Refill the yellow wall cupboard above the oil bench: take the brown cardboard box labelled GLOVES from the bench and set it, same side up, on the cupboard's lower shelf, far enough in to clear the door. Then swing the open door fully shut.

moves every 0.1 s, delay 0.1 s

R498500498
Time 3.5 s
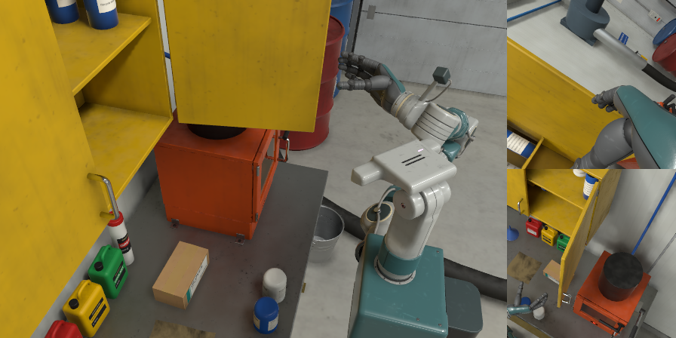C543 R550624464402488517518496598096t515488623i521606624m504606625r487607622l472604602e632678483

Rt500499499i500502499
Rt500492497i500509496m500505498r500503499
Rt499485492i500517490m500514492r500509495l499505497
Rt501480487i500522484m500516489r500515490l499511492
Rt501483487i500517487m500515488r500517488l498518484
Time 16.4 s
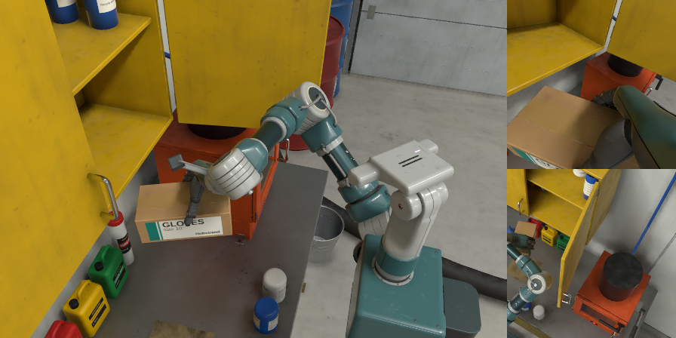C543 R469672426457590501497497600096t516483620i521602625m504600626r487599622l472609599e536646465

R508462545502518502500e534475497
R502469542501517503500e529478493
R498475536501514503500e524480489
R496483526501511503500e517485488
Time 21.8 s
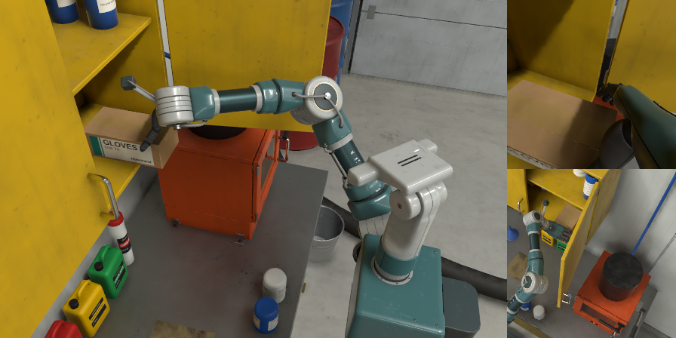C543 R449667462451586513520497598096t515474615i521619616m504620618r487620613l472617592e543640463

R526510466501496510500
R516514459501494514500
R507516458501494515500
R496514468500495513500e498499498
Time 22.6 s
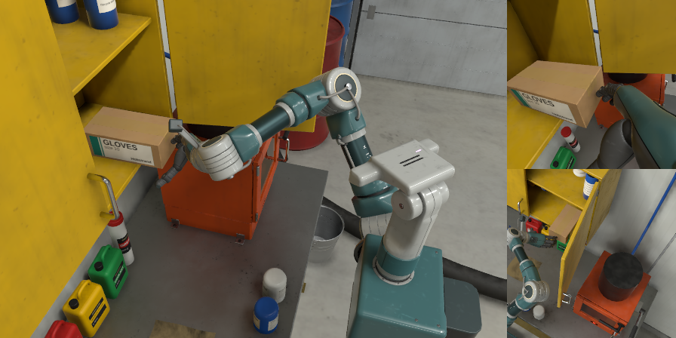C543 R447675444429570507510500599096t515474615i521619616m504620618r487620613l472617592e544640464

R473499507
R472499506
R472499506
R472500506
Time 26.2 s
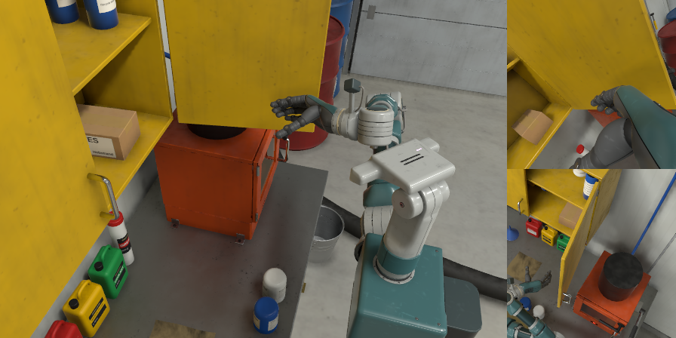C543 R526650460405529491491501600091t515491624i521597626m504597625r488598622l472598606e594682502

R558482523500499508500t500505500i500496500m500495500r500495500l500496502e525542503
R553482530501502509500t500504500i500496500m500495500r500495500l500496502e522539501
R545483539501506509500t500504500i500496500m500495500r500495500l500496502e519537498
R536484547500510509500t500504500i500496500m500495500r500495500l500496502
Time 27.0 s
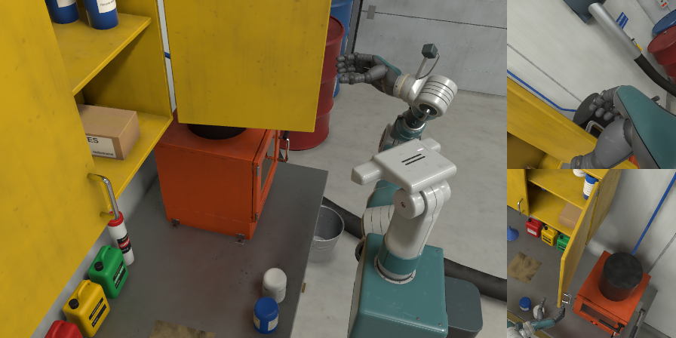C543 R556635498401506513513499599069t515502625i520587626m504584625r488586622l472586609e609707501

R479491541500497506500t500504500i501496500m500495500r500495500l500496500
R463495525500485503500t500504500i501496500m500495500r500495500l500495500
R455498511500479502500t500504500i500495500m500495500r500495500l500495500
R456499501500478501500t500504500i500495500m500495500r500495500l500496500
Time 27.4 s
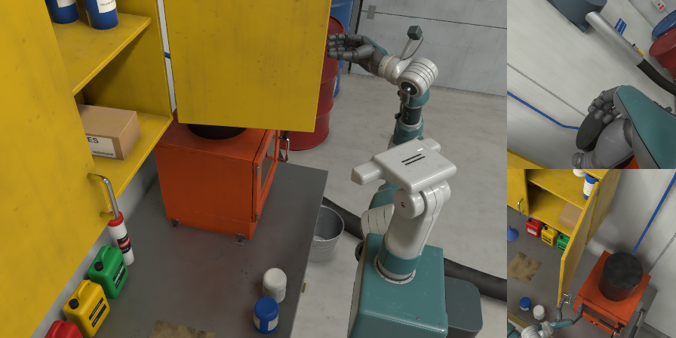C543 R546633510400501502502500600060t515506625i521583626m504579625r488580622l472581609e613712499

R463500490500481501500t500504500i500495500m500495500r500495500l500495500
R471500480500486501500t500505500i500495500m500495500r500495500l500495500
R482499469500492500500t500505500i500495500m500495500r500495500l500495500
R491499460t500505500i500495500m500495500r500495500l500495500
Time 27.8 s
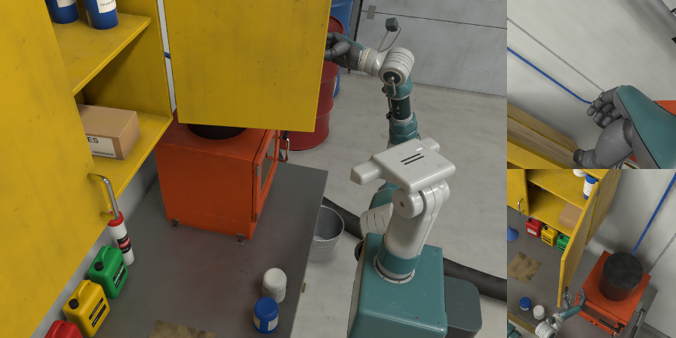C543 R533633505402500478478500598047t515513625i521577626m504573625r488574622l473575609e612711499

R493499452t500505500i500494500m500495500r500495500l500495500
R492498446t500505500i500494500m500495500r500495500l500495500
R488498444t500505500i500494500m500495500r500495500l500495500
R484499444t500505500i500494500m500495500r500495500l500495500
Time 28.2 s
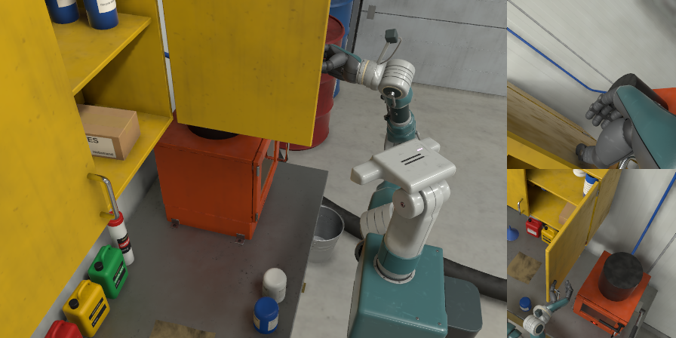C543 R530632485403500477477500597034t515519625i521570626m504566625r488568622l473569609e607703502

R479500445t500505500i500494500m500495500r500495500l500495500
R475499446t500505500i500494500m500495500r500495500l500495500e468462504
R471499447t500505500i500494500m500495500r500495500l500495500e467457500
R469499449t500505500i500494500m500495500r500495500l500495500e466456496
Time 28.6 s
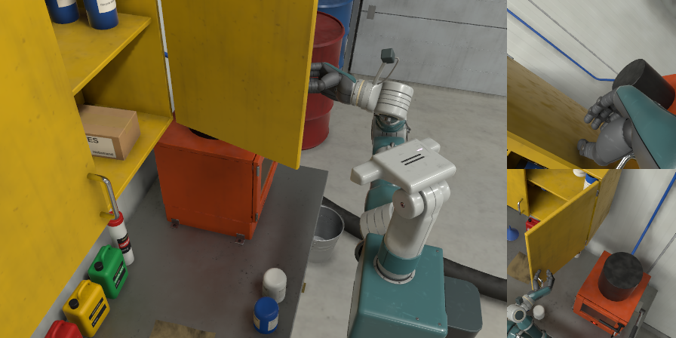C543 R521632462403500477477500597020t515526624i521562626m504560625r488561622l473562609e592686503

R466500452t500505500i500494500m500495500r500495500l500495500e463457492
R463500455500500500500t500505500i500494500m500495500r500495500l500495500
R459500458t500505500i500493500m500495500r500495500l500495500
R456500461t500505500m500496500r500495500l500496500
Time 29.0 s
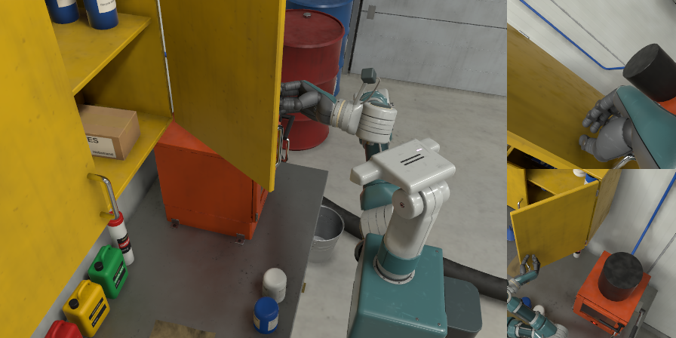C543 R507633443403500477477500597007t515533624i521555626m504554626r488555622l473556609e574667497

R454499465t499505500i500496499
R453500468t500505500e461479479
R451500472t500505500e464484479
R450500475t500505500
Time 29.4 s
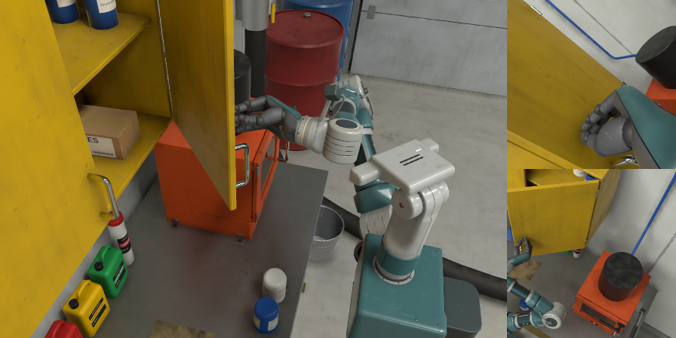C543 R484632427403500477477500597000t515539625i521551626m504551626r488551622l473553609e556657488

R449500480t500504499i500497499m500498499
R449500484t501512495i499492497m500496498
R454500489t501505498i499496499m500498499
R461500492t500503499
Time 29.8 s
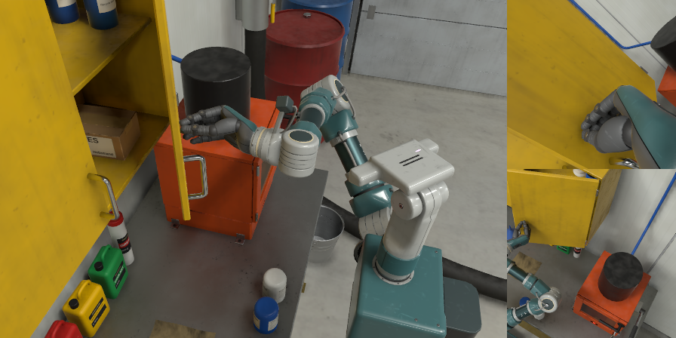C543 R462633421403501477477501597000t515542624i521551626m504549625r488551622l473553609e542655479

R470499495
R476499496501500501500t501503499
R480499498
R482500498
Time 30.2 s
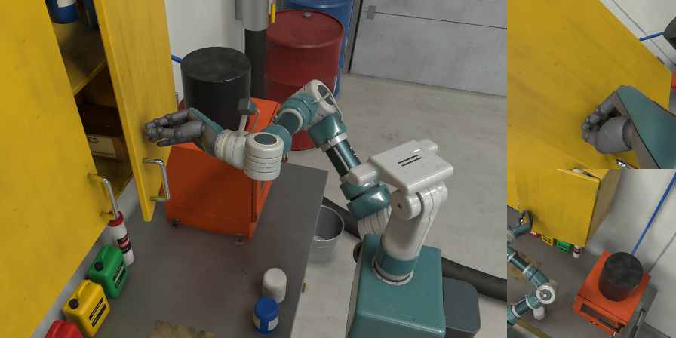C543 R450633420403500477477500597000t515541624i521551626m504549625r488551622l473553609e536656476

R483499499
R483500499
R482500500e495501496
R483500500
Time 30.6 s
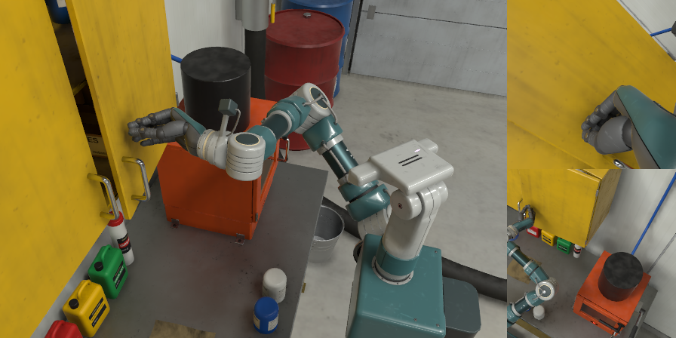C543 R442633420403500477477500597000t515541624i521550626m504549625r488551622l473553609e533657473

R485499499
R488500499i500498499
R493499499
hold
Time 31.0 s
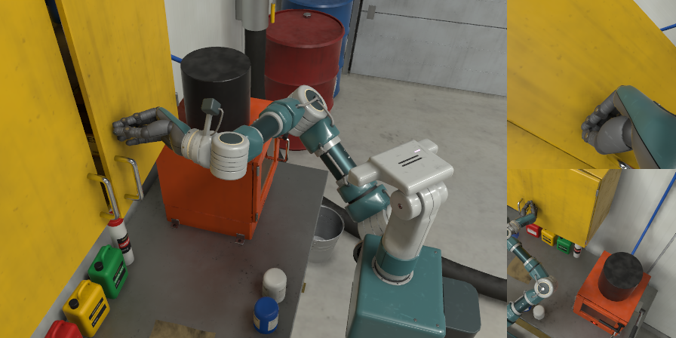C543 R437633420403500477477500597000t515541624i521551626m504549625r488551622l473553609e531657472

hold
hold
hold
R507498496500500501500t500502499i500499499m500501500r500501500l500501500
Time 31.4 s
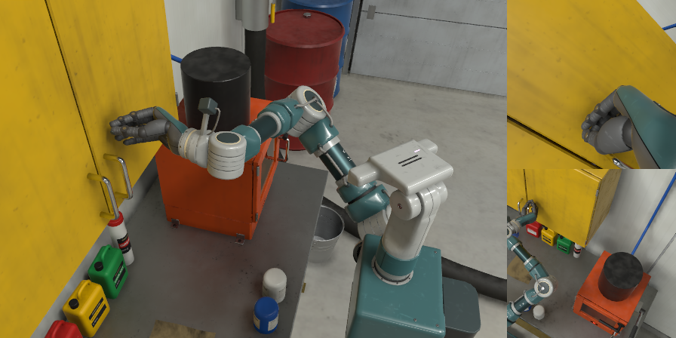C543 R437632420403500477477500597000t515541624i521551626m504549625r488551622l473553609e531657472

R514497494500500502500t500483503i501519503m499521504r498520503l494518502
R526494491501500503500t500447498i503549499m499554499r498555498l492549494
R535491489502500504500t500429485i500573483m500572486r498568487l495563479
R543490487502500505500t499442480i499555481m501558479r501556480l501550474
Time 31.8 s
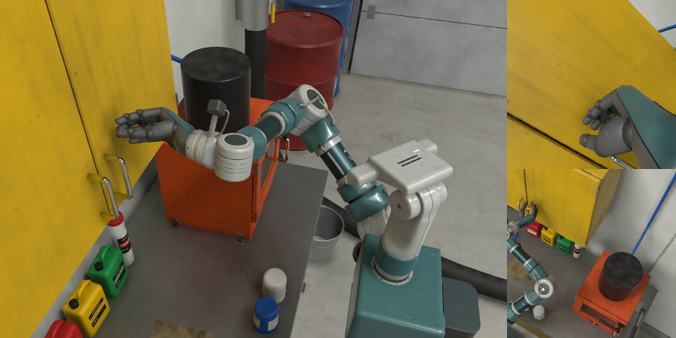C543 R444631419403497477477498597061t515509627i523584628m503586628r485588624l465586609e534656473

R545490485501500505500t499470483m501531483r502529484l503523483
R542490485501500505500t501490492i499511492r502511492l504509491
R536491487501500505500t501497497r501504497l502504495
R526494491501500503500
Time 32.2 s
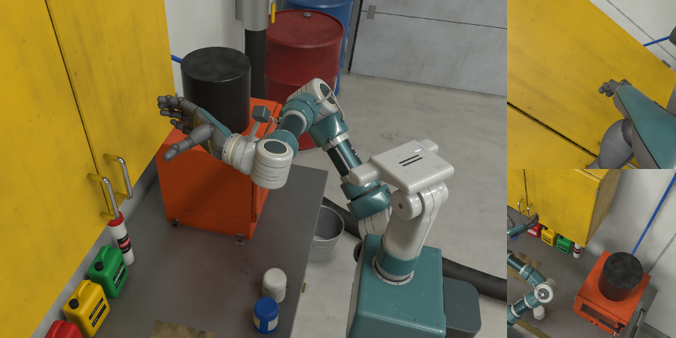C543 R462626414403490477477495597096t515465607i521628609m504630608r487630605l469623586e539652474

R517496494501500502500
R509498495
hold
hold
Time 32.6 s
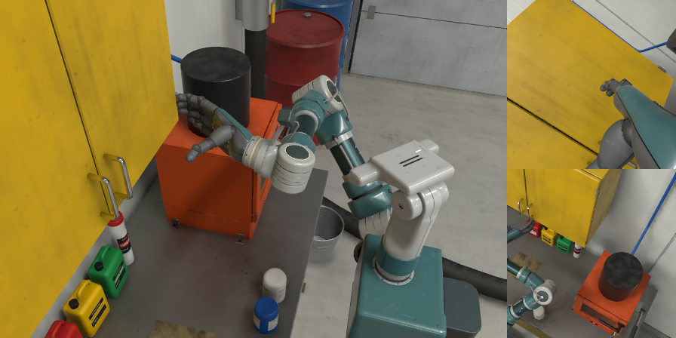C543 R468625412403488477478494597096t515464607i521630607m504630608r487631605l469625583e540651474

hold
hold
hold
hold
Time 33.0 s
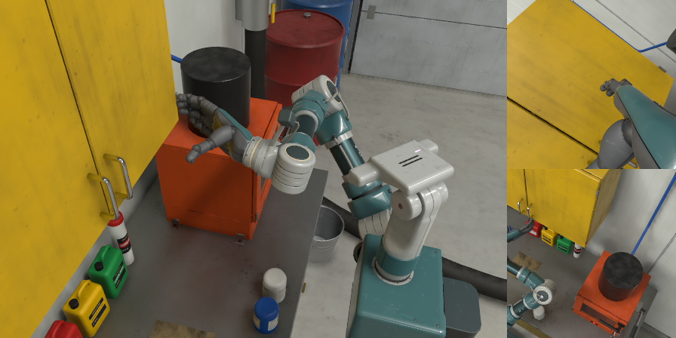C543 R468625412403488477477494597096t515464607i521630607m504630608r487631605l469625583e540651474

hold
hold
hold
hold
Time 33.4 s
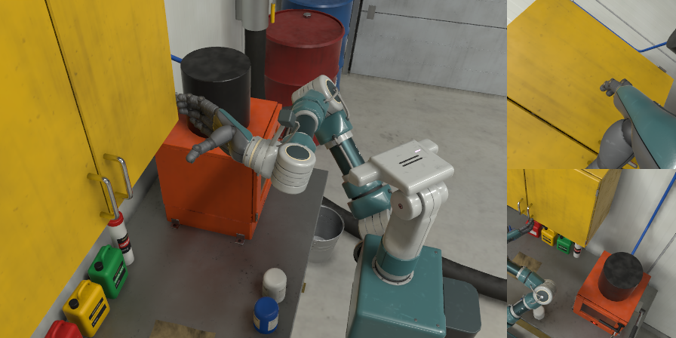C543 R468625412403488477477494597096t515464607i521630607m504630608r487631605l469625583e540651474

done
